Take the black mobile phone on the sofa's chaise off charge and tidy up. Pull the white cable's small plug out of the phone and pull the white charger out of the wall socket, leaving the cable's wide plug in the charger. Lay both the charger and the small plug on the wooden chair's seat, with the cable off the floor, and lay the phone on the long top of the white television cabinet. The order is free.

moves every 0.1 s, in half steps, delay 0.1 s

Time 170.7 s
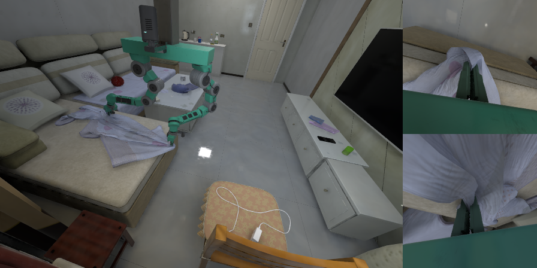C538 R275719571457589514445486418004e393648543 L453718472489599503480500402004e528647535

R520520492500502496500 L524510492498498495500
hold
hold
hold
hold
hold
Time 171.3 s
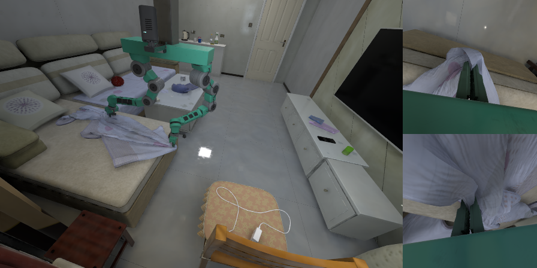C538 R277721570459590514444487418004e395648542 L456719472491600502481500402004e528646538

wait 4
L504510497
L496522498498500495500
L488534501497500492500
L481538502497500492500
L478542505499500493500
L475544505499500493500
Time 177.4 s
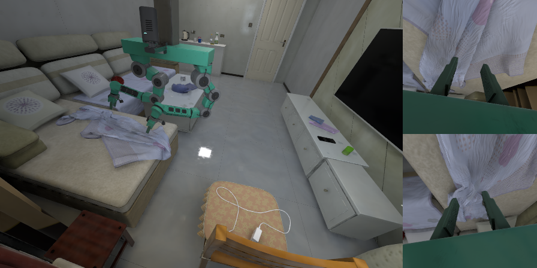C538 R297687559462593503493500400050e413640539 L403689484458591507484500401050e515651517

hold
hold
B502500500
B509500500
B520501500
B531501501
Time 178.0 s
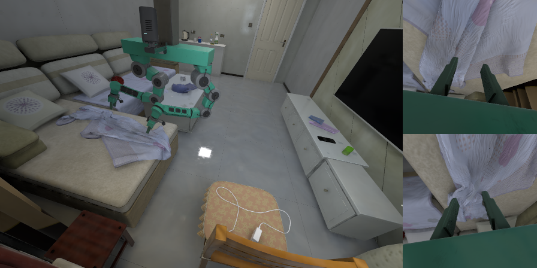C538 R296687559462593503493500400050e412640537 L404690483458591507484500401050e515651515

B542502501
B551502501
B557502501
B562502501
B565502501
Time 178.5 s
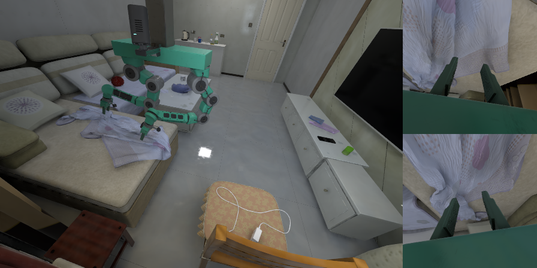C538 R291687534462593502493500400050e407640514 L398690459458591506485500401050e509651493

B564502501
B561502501
B557502501
B552502501
B544502501
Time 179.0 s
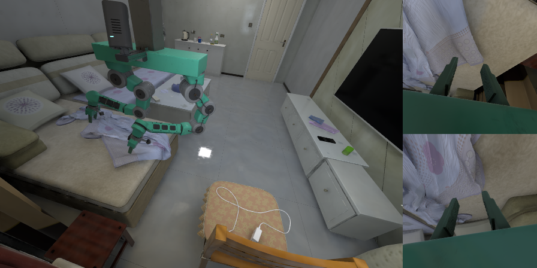C538 R282687499462593502494500400050e398640480 L390690425458591506485500401050e501651459

B534501500
L502500505 B521500500
hold
hold
hold
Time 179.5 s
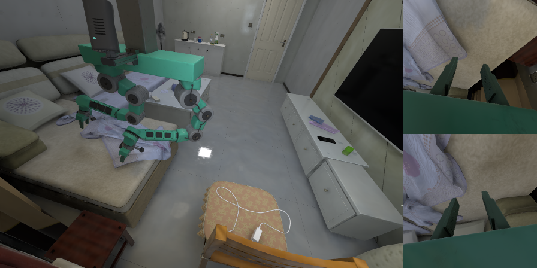C538 R278687483462593502494500400050e394640465 L386689408458591506485500401050e497651444

hold
hold
hold
hold
hold
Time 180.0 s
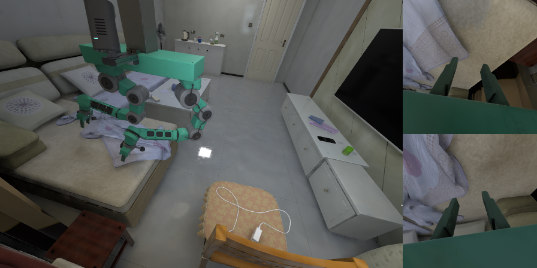C538 R278687484462593502494500400050e394640465 L386689410458591506485500401050e497651444

hold
hold
hold
R493508505500498500515 L493506505501492498530
R484520514501494498500e475526501 L485516513500484496500e497498496
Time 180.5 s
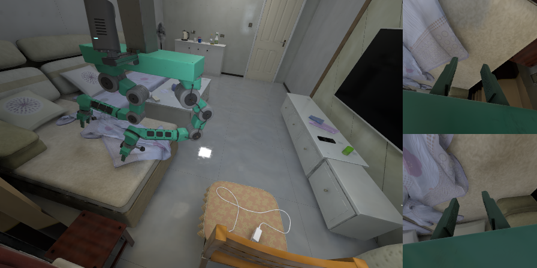C538 R278687484462593502494500400050e394640465 L386689410458591506485500401050e497651444

R470538525500490496500e479522501 L472528524502470492500e486504484
R455554536499486493500 L459540533503458490500
R448564541500484491500 L450546538502450487500
R446566540501484494500 L450552542503448486500
R458560531500488496500 L452552539502450487500
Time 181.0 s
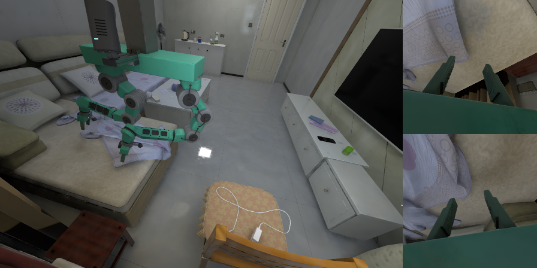C538 R270698491466594499504500400063e382645467 L379698416465594496514501401066e492652440

R471552519500492496500 L460554531504456488500
R482548509 L471550522502468492500
R482544505 L479544510502480496500
R486544502 L486544502501490498500
R487544500502498501500 L487546498501494498500
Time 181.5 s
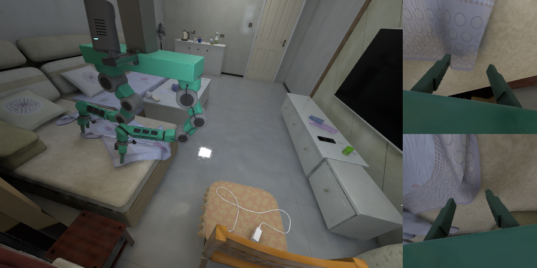C538 R262711496470595496510499400065e372649470 L369711423476596488546500411080e479653438

R486544497 L488546496
R486542497 L489544495
R487536498 L491538496
R492530498 L493530496
R496516500 L496516498
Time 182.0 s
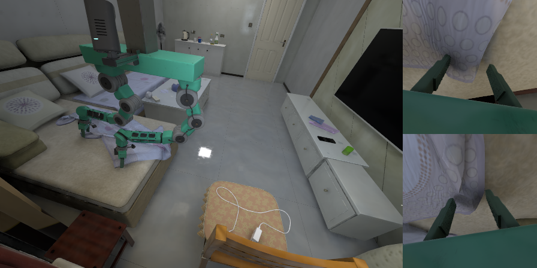C538 R258722496469595497511500401065e368651471 L366722423478597487548500412080e474654438

hold
hold
R500500500 L501504498
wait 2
R498500499500500500490 L501504498498500499460
R498500499500500500490 L501504498498500499460
R500500500500500500490 L501504498498500499460
hold
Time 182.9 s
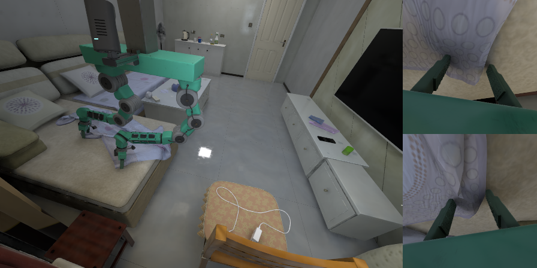C538 R258725496469595497511500401065e367651471 L365724423477597488548501412080e474654438

hold
L503504499498498499460
L504502497498498499460
R501500498500500500460 L504502497498500499460
R501500498500500500460 L501500498500500500490
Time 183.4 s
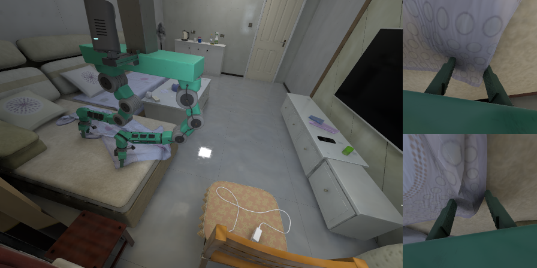C538 R258725496469595497511500401057e367651471 L365724423477597488549500413053e474654438

R500500500500500500460 L500500500500500500490
R500500500500500500461 L498498499500500500490
L500500500500500500490
L500500500500500500490
L500500500500500500490
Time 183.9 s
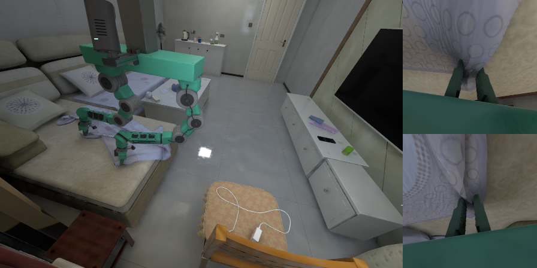C538 R258725496469595497511500401012e367651471 L366724422477597488549500413025e474654438

L500498500500500500490
L500500500500500500492
L498500499500500500493
L498500499500500500493
L500498500500500500492
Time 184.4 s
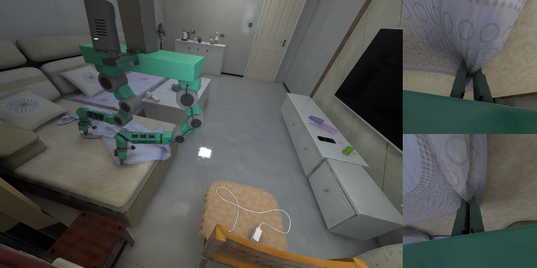C538 R258725496469595497511500401004e367651471 L366724423477597488549500413016e474654438

L501500498500500500494
L501500498500500500495
L501500498500500500495
L500500500500500500495
hold
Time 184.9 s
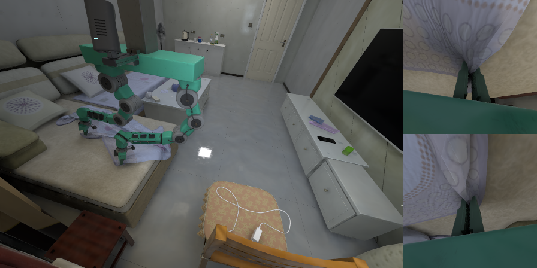C538 R258725496469595497511500401004e367651471 L366724422477597488549500413009e474654438

hold
hold
R500494496 L500494496
R504486488 L503486490
R508478475 L507478481
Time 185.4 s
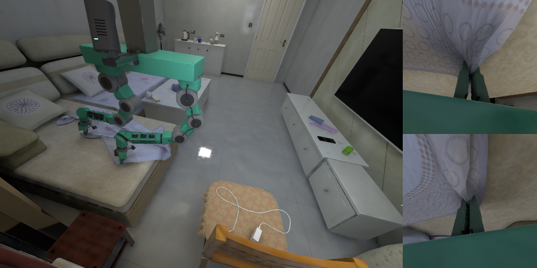C538 R258724496469595497511500401004e367651471 L366724422478597488549500413008e474654438

R514474458498498499500 L515472474500498500500
R518478437498492499500 L528474462500494500500
R521488421500488500500 L541482449501486498500
R526498408500486500500 L552492441501482498500
R526500403500484500500 L559498435501478498500
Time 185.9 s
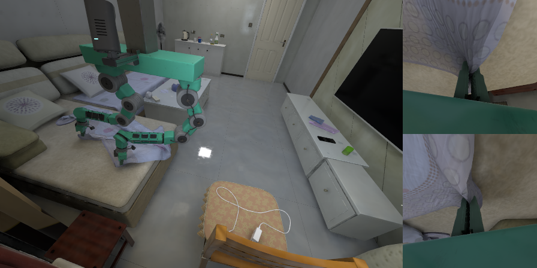C538 R261719484469595495515500401004e373650469 L371718415478597487552501415008e478654437

R524500402498484499500 L563500435501476498500
R523500404498484499500 L563500435502476496500
R523500404497484501500 L561500436502476496500
R524500402497482501500 L560500434501476498500
R525500401498482499500 L562500435501476498500
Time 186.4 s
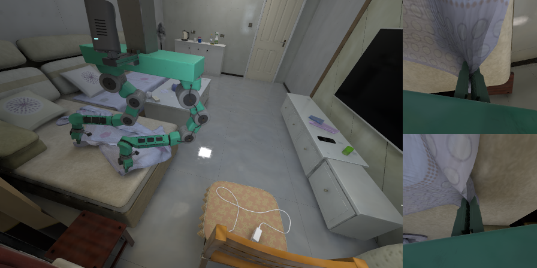C538 R267719460470595492528500404004e380649470 L386718399483597485567501426008e487653439

R524500402498482499500 L563500435501476498500
R524500402498484499500 L562500435501476498500
R523500404497484501500 L561500436502476496500
R522500402497484501500 L563500435502474496500
R524500402498484499500 L562498435501476498500
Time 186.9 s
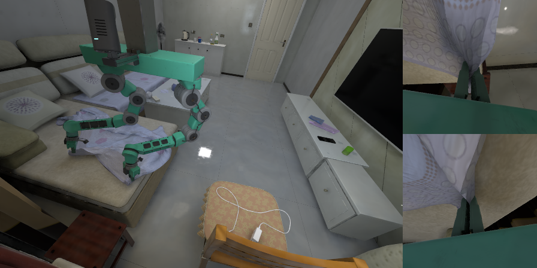C538 R274719435472595487541500409004e381648473 L402718383487598484581501441008e491652442

R524498402498482499500 L562500435501476498500
R526498403498482499500 L562500435502476496500
R523498404497484501500 L560500438502476496500
R525500405498484499500 L557498439501478498500
R519500420498486499500 L548498448499482497500
